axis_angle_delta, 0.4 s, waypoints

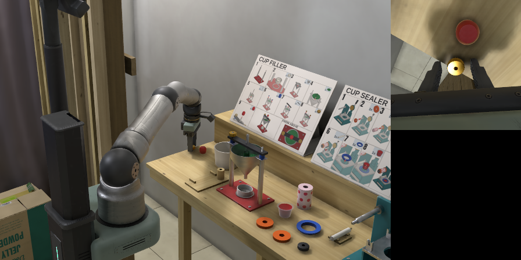R 620 420 15, 0 0 -100, -78 -62 0, 48. Camera -679 -1346 1075, 55 73 -41, 80 -60 0

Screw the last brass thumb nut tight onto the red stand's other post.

position: 0.0 0.0 0.0; gripper: 0.8
